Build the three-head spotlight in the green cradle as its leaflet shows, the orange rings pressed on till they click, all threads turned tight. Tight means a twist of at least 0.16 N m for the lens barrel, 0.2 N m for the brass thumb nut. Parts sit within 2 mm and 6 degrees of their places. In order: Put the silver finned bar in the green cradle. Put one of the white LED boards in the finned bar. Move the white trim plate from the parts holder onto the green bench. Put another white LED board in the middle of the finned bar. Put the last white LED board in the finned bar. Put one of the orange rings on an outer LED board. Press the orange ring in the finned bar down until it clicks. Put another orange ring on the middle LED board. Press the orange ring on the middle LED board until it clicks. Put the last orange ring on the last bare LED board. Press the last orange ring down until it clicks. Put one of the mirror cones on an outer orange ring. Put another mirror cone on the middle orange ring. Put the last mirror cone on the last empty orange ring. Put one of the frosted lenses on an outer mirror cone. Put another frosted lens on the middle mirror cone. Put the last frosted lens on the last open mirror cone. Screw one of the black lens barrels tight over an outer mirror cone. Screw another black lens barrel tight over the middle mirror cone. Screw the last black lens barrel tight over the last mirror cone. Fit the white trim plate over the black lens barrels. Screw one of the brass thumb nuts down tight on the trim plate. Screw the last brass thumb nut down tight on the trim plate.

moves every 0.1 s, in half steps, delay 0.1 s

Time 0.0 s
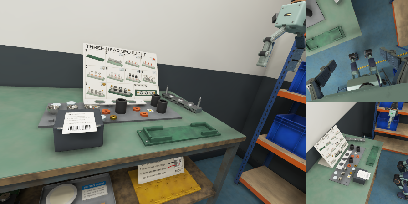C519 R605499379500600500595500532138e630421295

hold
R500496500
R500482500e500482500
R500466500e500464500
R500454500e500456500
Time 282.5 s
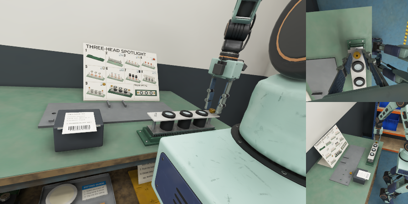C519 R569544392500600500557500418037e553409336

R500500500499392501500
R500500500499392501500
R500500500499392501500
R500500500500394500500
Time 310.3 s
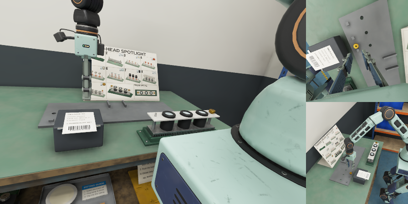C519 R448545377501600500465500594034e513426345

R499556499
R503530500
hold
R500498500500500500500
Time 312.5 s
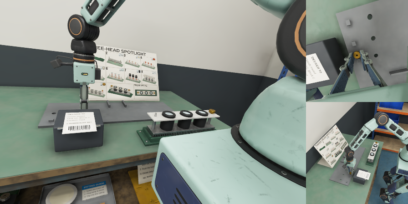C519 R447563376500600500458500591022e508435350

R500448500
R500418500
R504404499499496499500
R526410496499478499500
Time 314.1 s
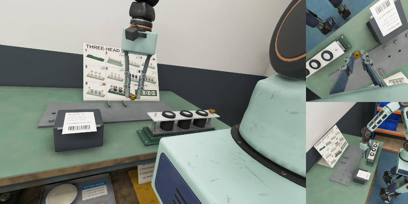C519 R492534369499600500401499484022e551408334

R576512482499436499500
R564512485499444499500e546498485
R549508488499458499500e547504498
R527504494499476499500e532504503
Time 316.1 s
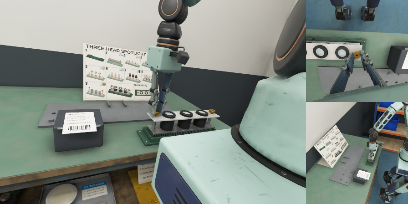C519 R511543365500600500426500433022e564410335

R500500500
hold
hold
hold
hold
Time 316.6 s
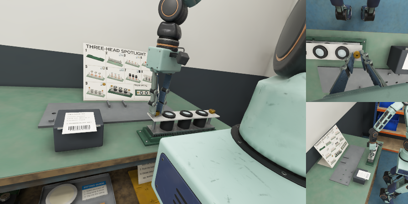C519 R511543365500600500426500433022e563410336

hold
R500500500500502500500
R500500500500522500500
R500500500500550500500
R500500500501570499500
R500500500501584499500
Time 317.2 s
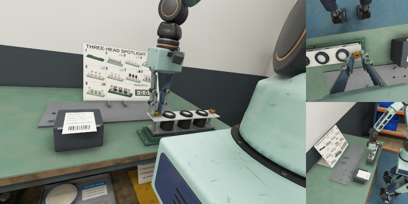C519 R511543365500600500415500448022e562409334

R500500500500590500500
R500500500500590500500
R500500500500590500500
R500500500500592500500
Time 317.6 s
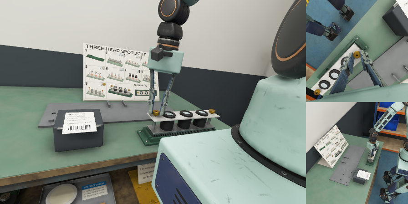C519 R511544365500600500401500511022e556406330

R500500500500590500500
R500500500501588499500
R499500501501590499500
R499500501500590500500
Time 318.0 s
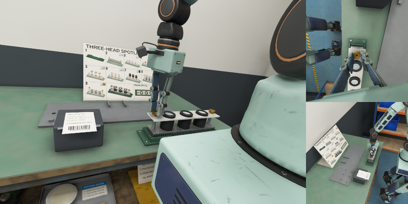C519 R511544365500600500437500578022e551405327

R499500501500590500500
R499500501500590500500
R500500503500592500500
R500500503500590500500
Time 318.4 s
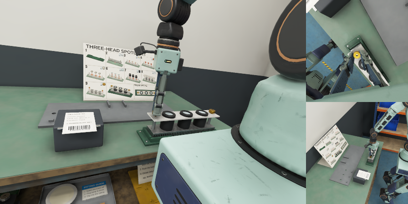C519 R511544365500600500501500600022e547404325

R501500501500592500500
R501500501500590500500
R501500501500590500500
R501500501500592500500
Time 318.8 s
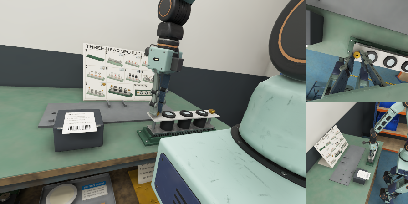C519 R511544365500600500558500581022e543404323

R501500501500592500500
R501500501501590499500
R501500501501590499500
R501500501500590500500
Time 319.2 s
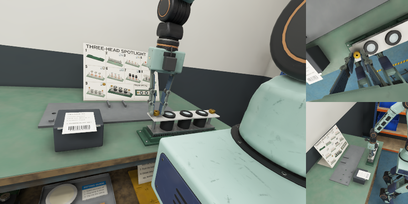C519 R511544365500600500597500525022e540403321

R501500501500590500500
R501502501500590500500
R501502501500590500500
R500502500501590499500
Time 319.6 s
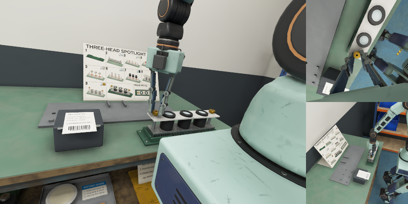C519 R511544365500600500591500458022e538403320

R500502500501590499500
R500502500500590500500
R501502501500592500500
R500500500500592500500
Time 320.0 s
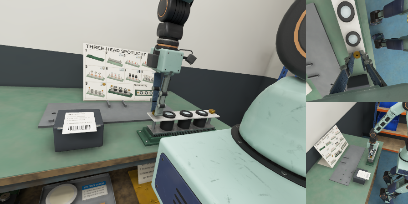C519 R511544365500600500535500406022e535403319

R500500500500590500500
R501500499500590500500
R501500499500590500500
R501500499500590500500
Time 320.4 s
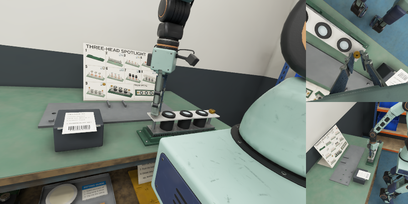C519 R511544365500600500467500406022e532404317

R501500499500592500500
R501500499500590500500
R501502499500580500500
R501502499499570499500
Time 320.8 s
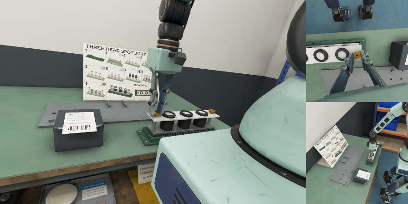C519 R511544365499600500415499448022e530404315

R500500500499544499500
R500500500501516499500
hold
hold
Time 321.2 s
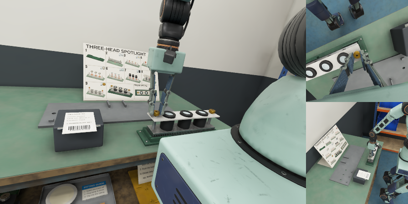C519 R511544365499600500404499472022e524405312

R500500500499496499514e486504497
R500500500499490499500e482506495
R500500500499470499500
R500500500500444500500
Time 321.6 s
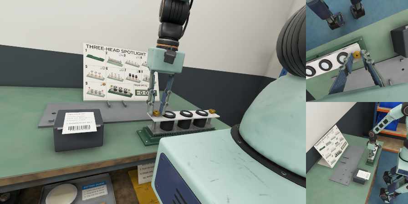C519 R511544365500600500406500466035e521405311

R500500500500418500500
R500502500500402500500
R500500500500394500500
R500500500499392501500
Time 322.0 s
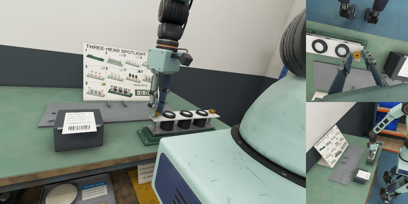C519 R511544365500600500437500422036e524405313

R500500500499390501500
R500500500500392500500
R500500500500394500500
R500500500499392501500
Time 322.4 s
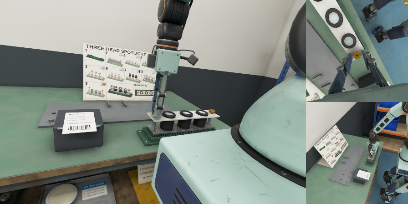C519 R511544365501600500525500403036e529404315

R501500501499392501500
R500500500499392501500
R500500500500392500500
R499500501500392500500
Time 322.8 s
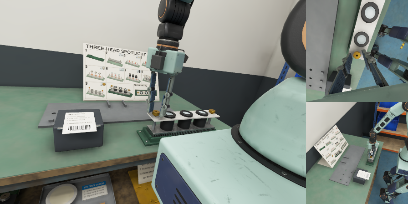C519 R511544365500600500588500453036e532404317

R500500500499392501500
R500500500499392501500
R500500500500392500500
R500500500500392500500
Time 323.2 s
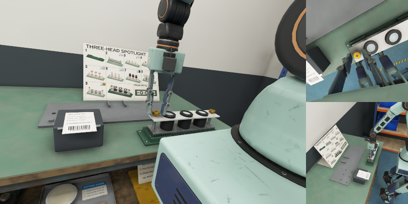C519 R511544365500600500595500533036e535404319

R500500500500392500500
R500500500500392500500
R500500500499392501500
R500500500497392500500
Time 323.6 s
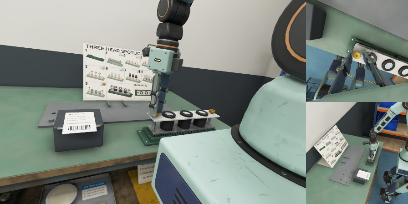C519 R511544365500600500539500592036e538404321

R500500500500392500500
R500500500500392500500
R500500500500392500500
R500500500499392501500
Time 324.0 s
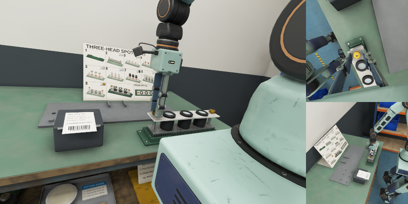C519 R511544365501600500459500591036e542404323

R501500499499392501500
R500500500500392500500
R500500500500392500500
R500500500499392501500
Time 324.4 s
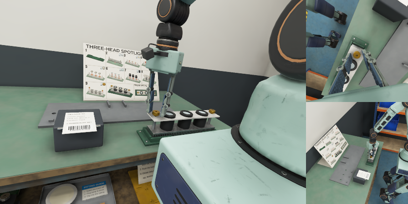C519 R511544365501600500405501532036e545404325

R501500501499392501500
R500500500499396501500
R500500500500410500500
R500500500500430500476e525506515
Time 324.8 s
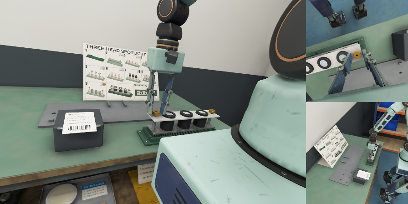C519 R511544365501600499411500454036e549405327

R499502499499460501500
R500500500500484503500e517504509
hold
R500500500
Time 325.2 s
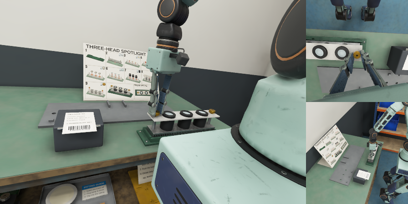C519 R511544365500600500426500432024e554406330

hold
hold
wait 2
R500500500500516500500
R500500500500542500500
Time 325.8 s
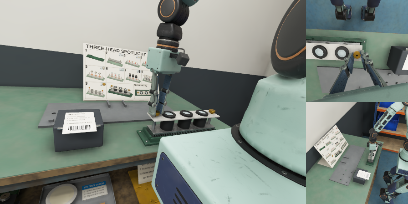C519 R511544365500600500425500434024e554406330

R500500500500566500500
R500500500500582497500
R500500500500588497500
R500500500501588499500
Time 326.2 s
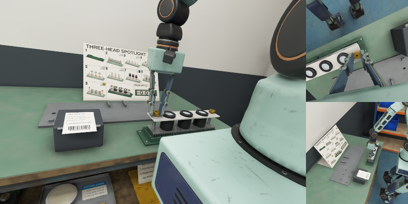C519 R511544365500600499402500481024e551405328

R500500500501590499500
R500500500500590500500
R500500500500590500500
R500500500500590500500
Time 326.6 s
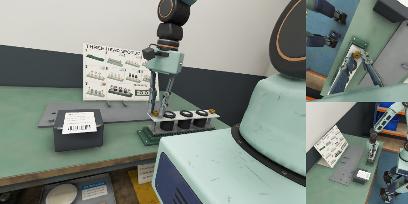C519 R511544365500600500412500547024e547404326

R500500500500592500500
R499500501501590499500
R499500501500590497500
R499500501500590500500
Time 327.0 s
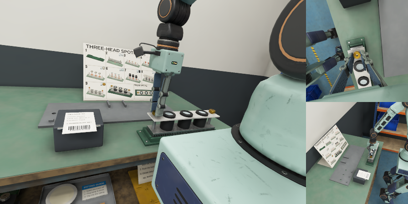C519 R511544365500600500455500589024e543404324

R500500503500592500500
R500500503500592500500
R501500501501590499500
R501500501501590499500
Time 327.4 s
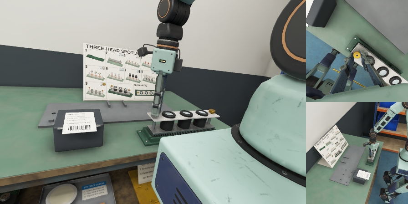C519 R511544365500600500530500595024e540404323

R501500501501592499500
R501500501501590499500
R501500501501590499500
R501500501501592499500
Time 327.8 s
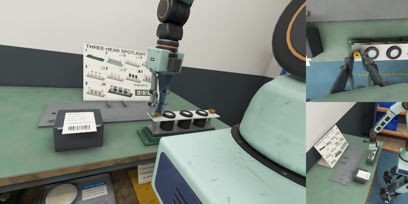C519 R511544365500600499584500554024e538404321

R501500501501590499500
R501500501501588499500
R501500501500590500500
R501500501500590500500
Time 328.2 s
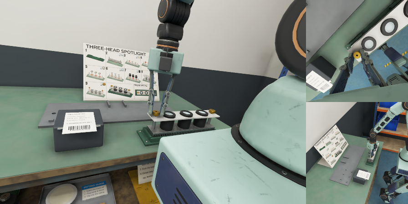C519 R511544365500600499600500496024e535404320

R501500501501592499500
R501500501501590499500
R501500501501590499500
R501500501501590499500
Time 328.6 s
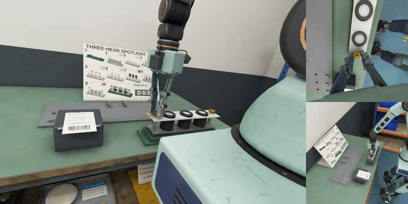C519 R511544365499600500574500433024e533404318

R501500501501592499500
R501500501500592500500
R501500501500590500500
R501500501501590499500
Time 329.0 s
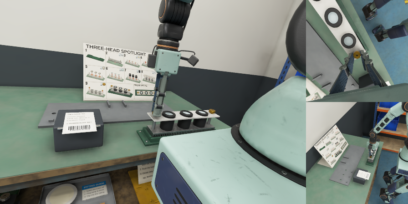C519 R511544365499600500514500401024e530404316

R500500500501590499500
R500500500501590499500
R500500500500592500500
R500500500500592500500
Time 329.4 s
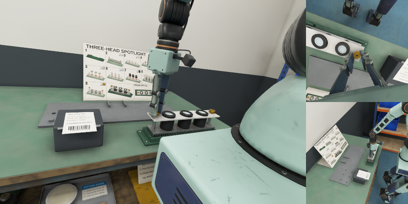C519 R511544365500600500448500414024e526404314

R501500499501584499500
R501500499501574499500
R500500500500554500500
hold
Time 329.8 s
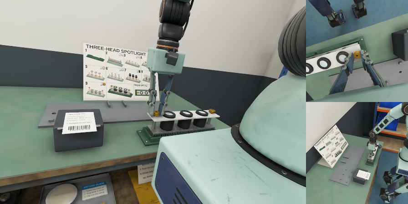C519 R511544365500600501406500467024e523405312

R500500500500504500500
hold
hold
R500500500499498499513
R500500500499492499500e487504495
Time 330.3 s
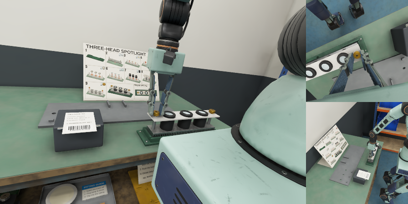C519 R511544365500600500404500472024e522405312

R500500500500470500500e492504494
R500500500500444500500
R501500501500418500500
R501500501500400500500
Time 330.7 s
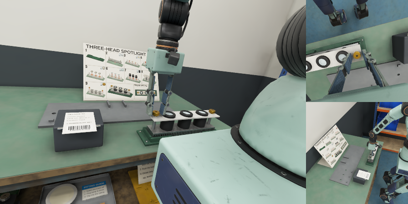C519 R511544365500600500413500451037e521406312

R500500500500394500500
R500502500497392500500
R500500500497390500500
R500500500499392501500
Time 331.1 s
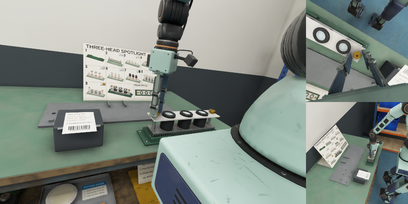C519 R511544365501600500473500404037e526405314

R500500500499394501500
R500500500500392500500
R500498500500390500500
R500500500499392501500
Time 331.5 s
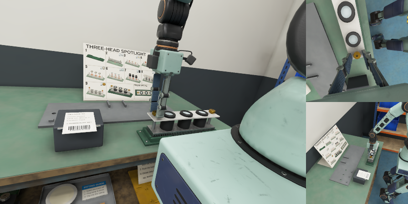C519 R511544365501600500553500415037e530404316

R500500500499392501500
R500500500499392501500
R500500500500394500500
R501500501500392500500
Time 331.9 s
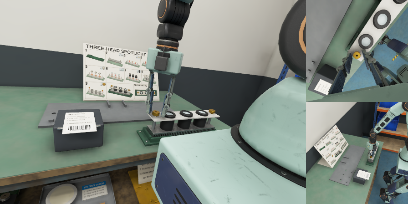C519 R511544365500600500598500481037e533404318

R500502503500392500500
R500500500497392500500
R500500500497392500500
R500500500500392500500
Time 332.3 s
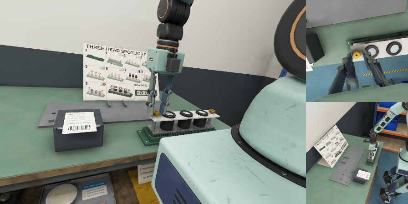C519 R511544365500600500580500560037e537404320

R499500501501390501500
R500500500499390501500
R500500500497392500500
R500500500500392500500
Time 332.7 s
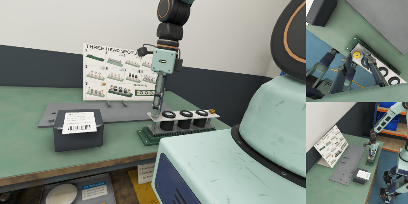C519 R511544365500600500510500599037e540404322

R500500500500394500500
R500500500500392500500
R500500500499390501500
R501500499499392501500
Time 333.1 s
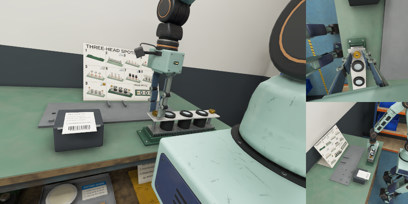C519 R511544365501600500442500581037e543404323

R500500500500394500500
R500500500500392500500
R500500500500392500500
R500500500499396501500
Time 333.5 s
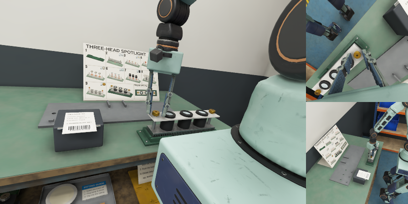C519 R511544365501600500400501502037e547405326

R500500500499410501500
R500500500500430500475e530508518
R500500500500460500500
R501500501500486500500
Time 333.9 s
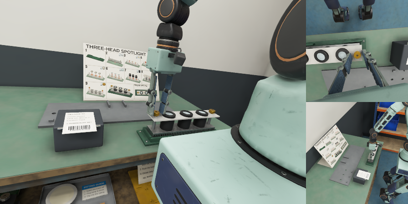C519 R511544365501600500421500438037e552406329

R500500500500496500500e508502506
hold
hold
hold
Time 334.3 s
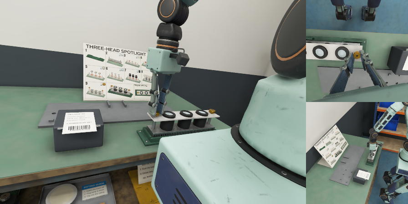C519 R511544365500600500426500433022e554406330

hold
hold
R501500501500516500500
R501500501500542500500
R501500501500566500500
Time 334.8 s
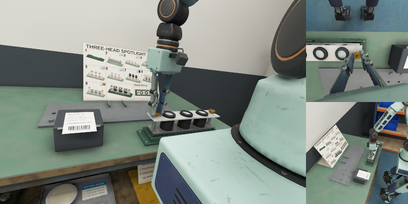C519 R511544365500600500423500436022e554406330

R501500501500582500500
R501500501501590499500
R501500501501592499500
R500500500501594499500
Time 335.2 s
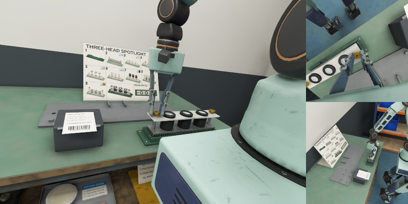C519 R511544365500600500400500496022e550405328

R500500500501594499500
R501500501501594499500
R501500501499590499500
R500500500499590499500
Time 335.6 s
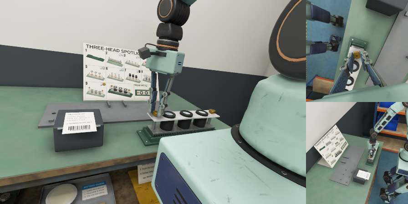C519 R511544365500600500417500555022e546404325

R500500500501590499500
R501500499501590499500
R501500499500592500500
R501500499500592500500
